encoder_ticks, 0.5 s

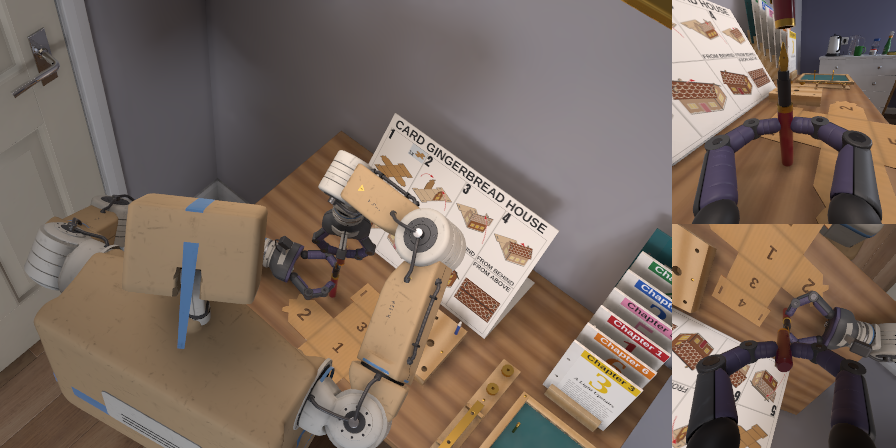R joints 120 0 -111 87 -71 29 69, 396 -73 177, -1 0 -100, -30 95 1, 10, tips 0 -14 129, 0 13 130. L joints 44 21 -80 74 -7 30 131, 400 -73 64, 12 -99 -3, -99 -12 0, 9, tips 0 14 129, 0 -11 130. Torso joints 437. Base. Camera -429 -382 1628, 51 20 -84, 47 -88 8
3418,2053,786,3035,1243,2383,2832,10,0,-14,129,0,13,130,2554,2283,1138,2894,1970,2393,3542,9,0,14,129,0,-11,130,437,0,0,2048

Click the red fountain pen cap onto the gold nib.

3379,2043,777,3037,1267,2342,2848,0,0,0,121,0,-8,116,2554,2284,1138,2896,1969,2392,3542,0,0,2,123,0,11,113,436,0,0,2048
